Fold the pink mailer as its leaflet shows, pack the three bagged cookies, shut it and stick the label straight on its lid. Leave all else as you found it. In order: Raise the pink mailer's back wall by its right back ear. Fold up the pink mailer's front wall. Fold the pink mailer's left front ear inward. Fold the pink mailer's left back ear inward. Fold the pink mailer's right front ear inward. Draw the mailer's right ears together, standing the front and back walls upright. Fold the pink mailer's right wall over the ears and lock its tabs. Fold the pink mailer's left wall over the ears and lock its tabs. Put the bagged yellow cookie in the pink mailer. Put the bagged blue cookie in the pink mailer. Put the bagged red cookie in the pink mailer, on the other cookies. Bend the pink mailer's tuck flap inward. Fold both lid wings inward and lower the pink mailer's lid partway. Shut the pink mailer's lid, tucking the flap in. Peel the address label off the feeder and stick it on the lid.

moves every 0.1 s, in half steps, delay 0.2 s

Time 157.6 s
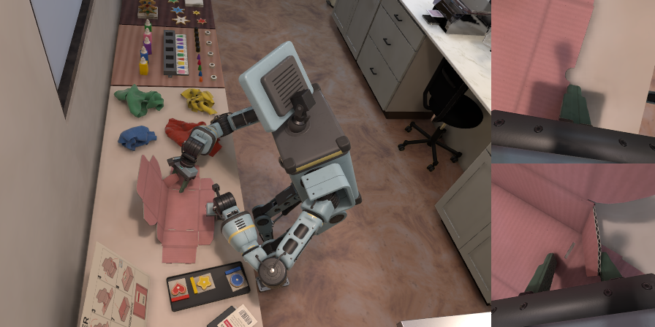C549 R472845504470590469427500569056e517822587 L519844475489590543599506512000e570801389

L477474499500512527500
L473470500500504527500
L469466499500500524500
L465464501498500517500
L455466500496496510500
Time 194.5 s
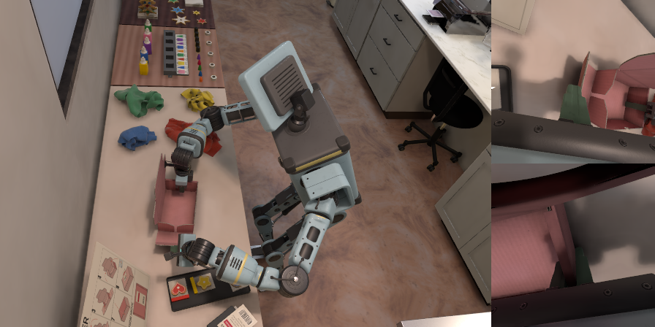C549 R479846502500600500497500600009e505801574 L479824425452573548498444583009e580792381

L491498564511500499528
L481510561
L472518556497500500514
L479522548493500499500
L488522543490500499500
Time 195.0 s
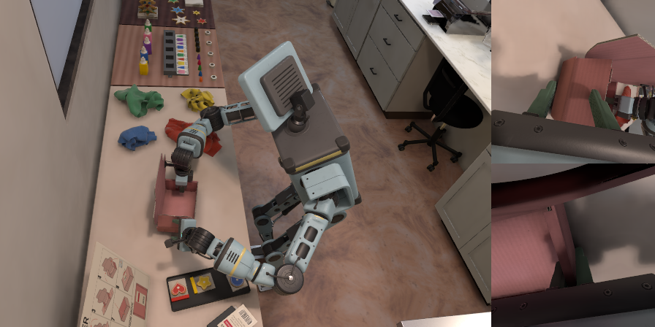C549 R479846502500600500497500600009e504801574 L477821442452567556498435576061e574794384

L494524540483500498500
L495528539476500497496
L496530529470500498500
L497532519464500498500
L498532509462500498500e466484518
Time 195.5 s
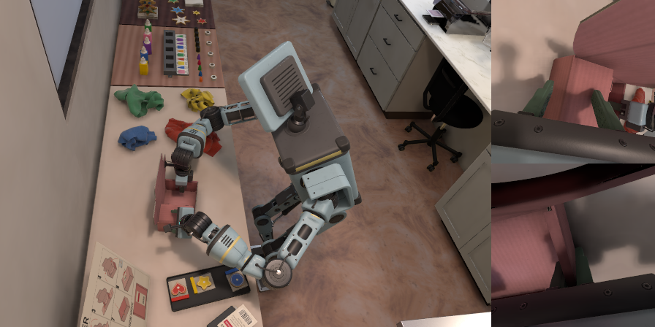C549 R479846502500600500498500600009e504801574 L475827454452575545498448585058e566795389

L497530500462500498496
L496530496462498501500
L497528495462498504497
L497528492465498506500
L495524488469498510491
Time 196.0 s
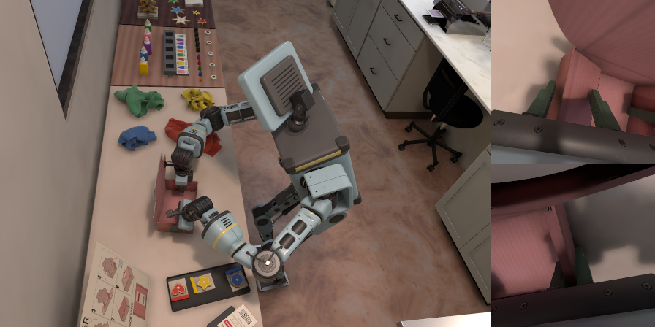C549 R479846502500600500498500600009e504801574 L475835455450586514498483599051e558792394

L495520482478498513500
L496514478487500512470
L494510479494500510500
L493506481498500509471
L493508478498498506500
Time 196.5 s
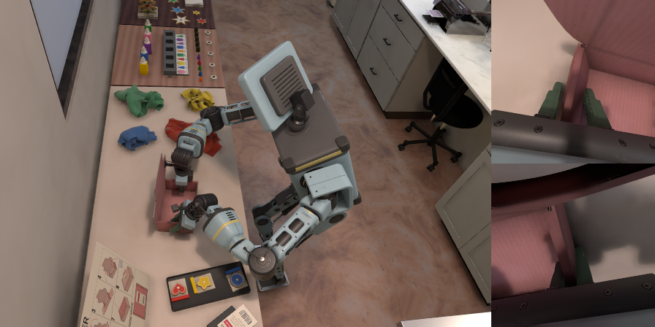C549 R479846502500600500497500600009e504801574 L474839453441581500499499600026e558794395

L494514489
L494518492
L494522492499496499497
L494530492
L494536492
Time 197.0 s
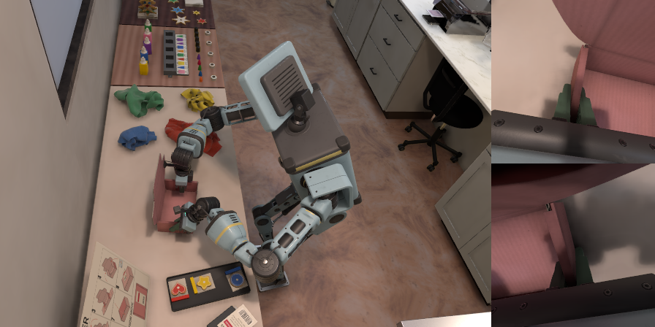C549 R479846502500600500498500600009e504801574 L474838451438579500499499600009e560794393

L494542492496496499508
L494546492496496499510
L495538490493496499500
L495540493491498498500
L494540495493498499500
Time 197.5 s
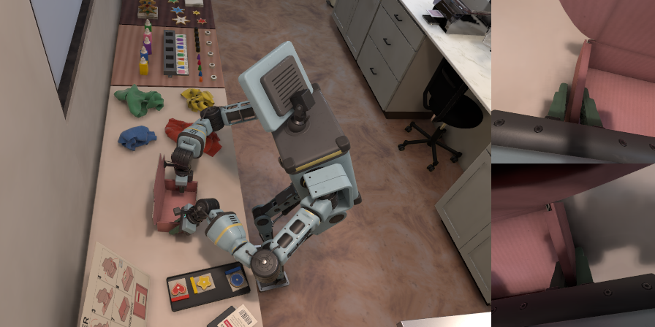C549 R479846502500600500498500600009e504801574 L474842450438579497498502600020e559796394

L494538495
L493538496499498504491
hold
L493536496
hold
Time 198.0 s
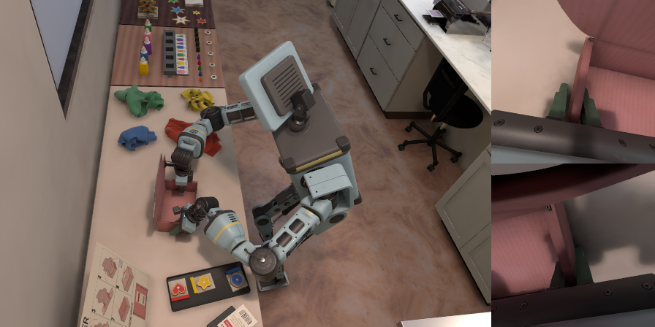C549 R479846502500600500498500600009e504801574 L474842451440580496500504600012e558795395

hold
R496514502502500494521 L493508493503496505519e505500497
R491504498501500490500 L494478495509496505500e508486488
R493496493500500497500 L504436496e509474484
R496480496499496507500 L522404496503498505500e510460480
R500444500492470509500 L540408479503496497500
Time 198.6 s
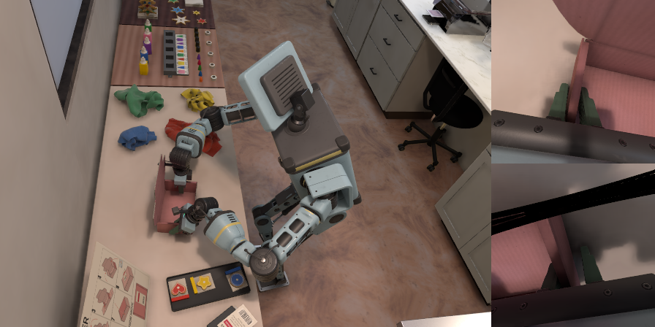C549 R478846502504600500498500600030e504800573 L474839450441580499498500600031e559792393

R500412506486444504500 L553432456505492486540
R497402516483434501500 L560466433507488477540
R495406527482432503500e487456548 L562494418510486471531
R493414547482430505500e489444570 L564508413512486468500
R490422563482430508500e495448581 L565510411509486468500
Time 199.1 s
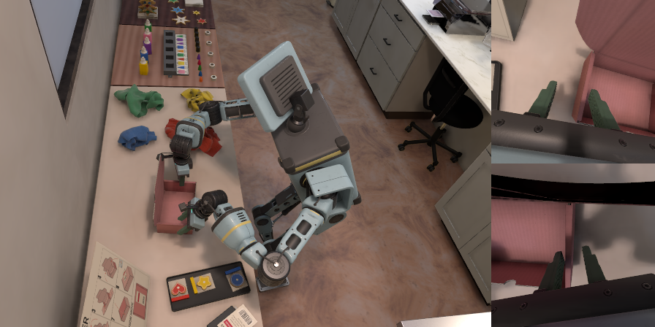C549 R478827504501600490459509591030e501791581 L486821438450586498491497600066e569783384

R486430570482432508500e505466582 L565510411508484470500
R477432565481432510500 L564510410507484468500
R457436534481432512500 L561516410505484467500
R437442495481432515500 L554528412505484467500
R430452462480434520500 L536552420505482467500e511500496
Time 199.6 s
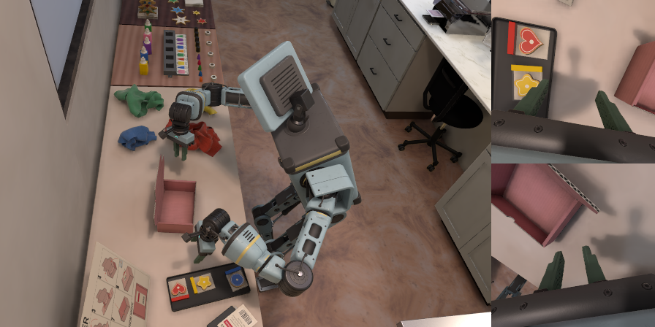C549 R473806520504597474412516545030e502781598 L503824414477597499476495597076e584779376

R430464449480440520500 L517570432502484470500
R455482466488462513500 L505550461500490482500
hold
R500500500
hold
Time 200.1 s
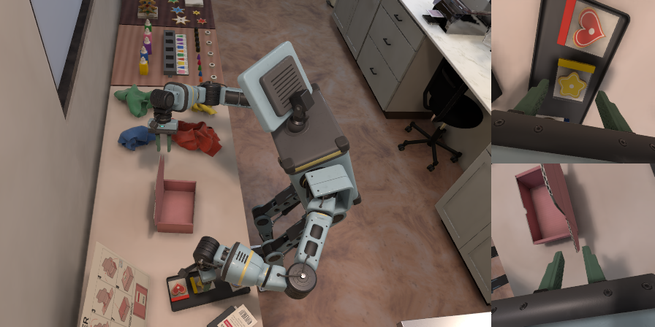C549 R458796512506593463400506498030e499776588 L509836397500600500463500593076e584781376

L500502500
hold
R499502499
R499502499 L499502499
hold
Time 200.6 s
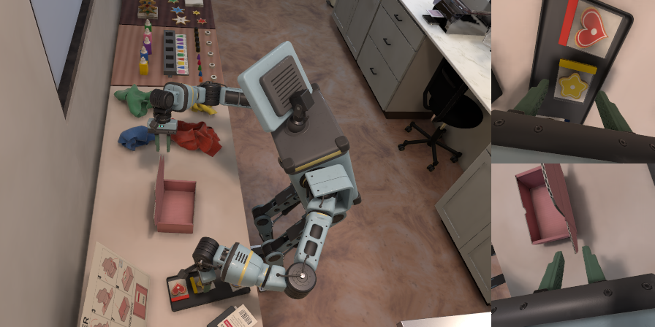C549 R458796512505593463400505498030e499776588 L509836397500600500463500593076e584781376

hold
hold
L501518501
L503534503
L503536503
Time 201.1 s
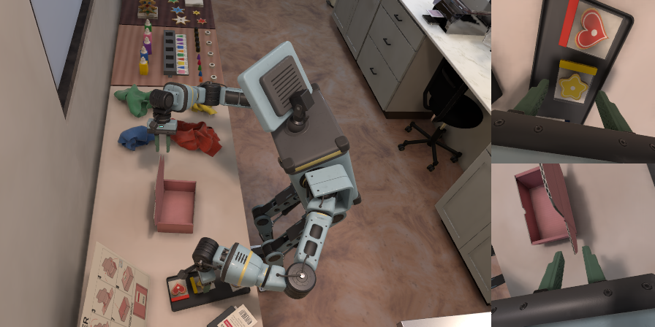C549 R458796512505593463400505498030e499776588 L509836397500600500463500593076e584781377

L500526500500502500483
L500516500
L500508500500500500500
hold
hold
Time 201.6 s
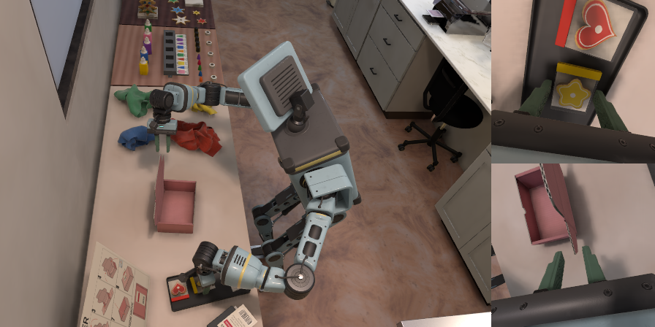C549 R458796512505593463400505498030e499776588 L509843397500600500464500593062e584783377

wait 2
L500490500
L500472503
L498434509500506500500
R500500500 L491406519500512500500
L466412539500516500500
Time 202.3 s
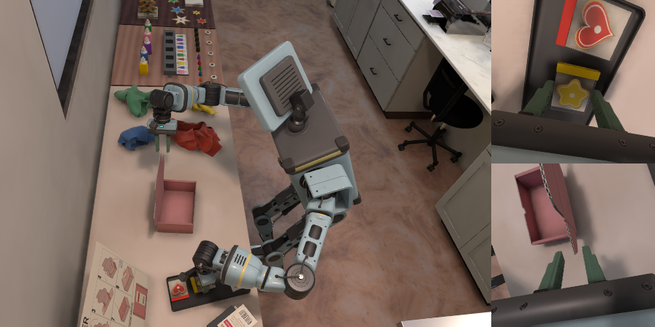C549 R458796512505593463400505498030e499776588 L509839398500600500464500593060e584782377

L438440560501516499500e424482529
L418468569501514499500e406486543
L409482572500514500500
L411490576499514501500
L414490582499514501500
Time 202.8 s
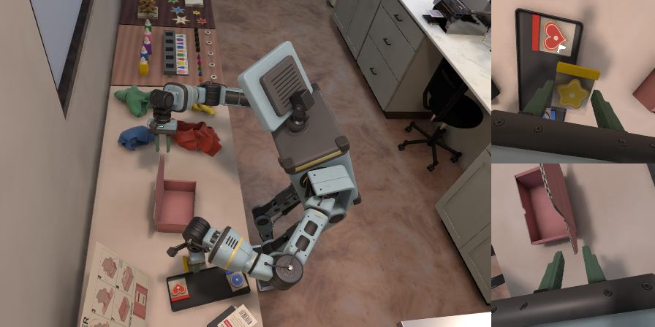C549 R458796512505593463400505498030e499776588 L495822412501600500477500597060e564777386

L435492595500516500500
L458496607500516500500e440494559
L477496613500514503500e451494553
L486496616500514503500e455498554
L489498618e455500559
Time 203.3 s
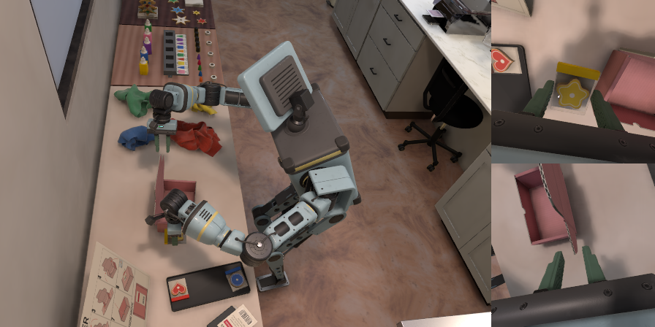C549 R458796512505593463400505498030e499776588 L479820437501600500491500600060e545776403

L489500618e456498565
L490498620
L490500617
L488516610
L487538596
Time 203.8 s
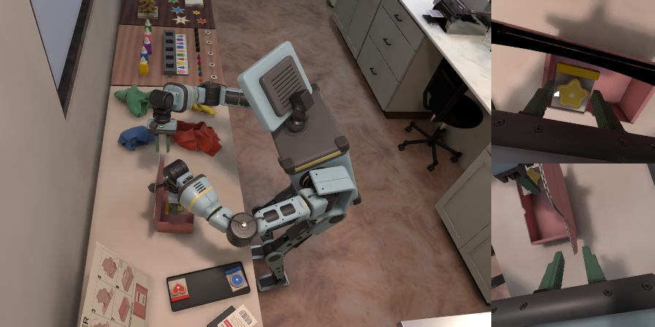C549 R458796512505593463400505498030e499776588 L477819470500600500496500600060e534776422

L488572559
L487598521
L492590501e502536510
L497564497e503522503
L499536499500500500500e503516503
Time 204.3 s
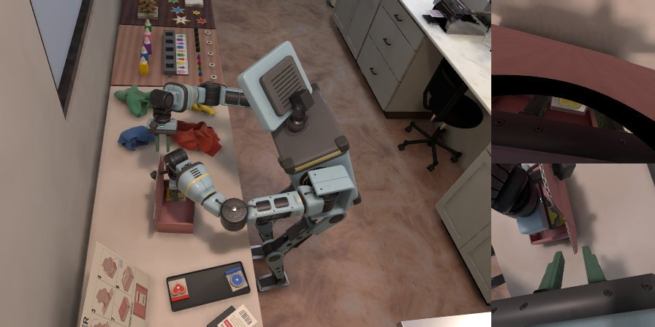C549 R458796512505593463400505498030e499776588 L474836487500600500496500600060e531785434

L501524499
L500510500
hold
hold
L500502500500500500511
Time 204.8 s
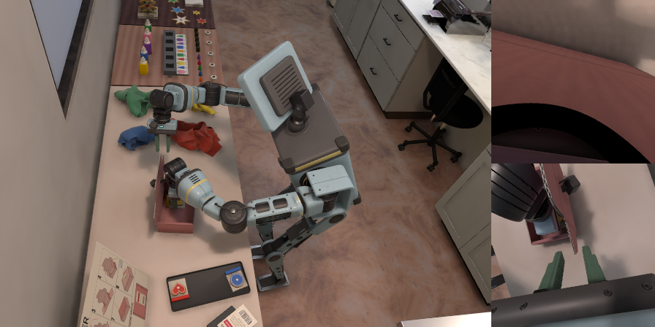C549 R458796512505593463400505498030e499776588 L474843487500600500496500600060e532787435

L500500500
L500492500
L501472499
L508426497
L515392489
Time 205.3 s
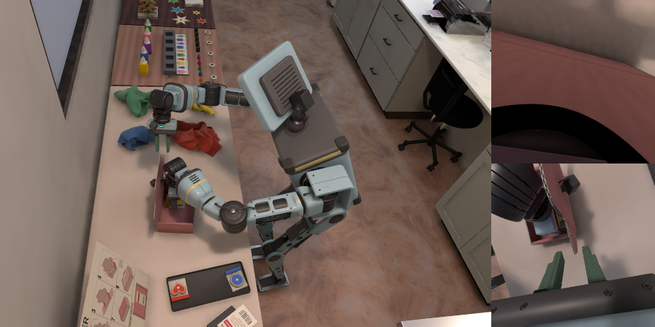C549 R458796512505593463400505498030e499776588 L474841486500600500496500600071e532786435

L517402451
L517440408e525468426
L514472376e540484410
L512492366500504500500e543492412
L512504363501520499500
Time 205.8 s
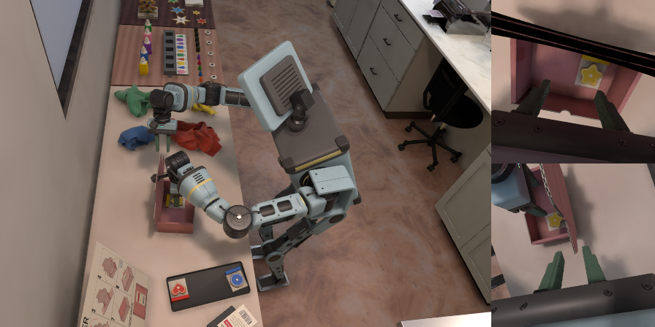C549 R458796512505593463400505498030e499776588 L478821469499600500496500600071e536777419

L510502365500536500504
L517502366499542499500
L531502375499544499500
L568504402500544500500e579498423
L604506434500544500500e596500419
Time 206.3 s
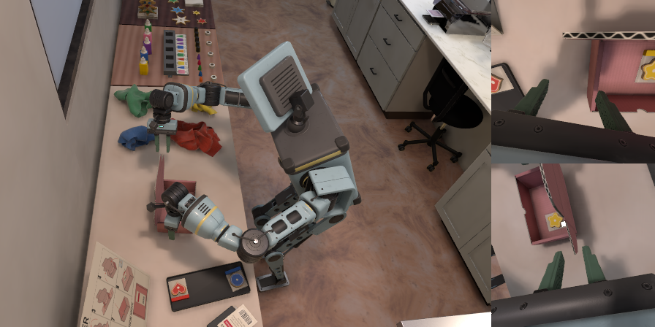C549 R458796512505593463400505498030e499776588 L481821433500600500526500597075e550777398

L625506453500544500500e609502423
L631508464500544500500e612502434
L633508468499544499500e617496443
L630508468499544499500
L631510467500546497500
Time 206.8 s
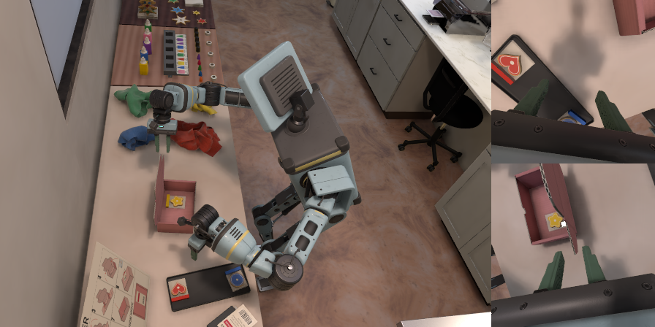C549 R458796512505593463400505498030e499776588 L513823418499600500563501578075e579777378

L625518461501546499500
L590550449501544499500
L553576440500540497500
L524556457499526499500
L507520483500510500500
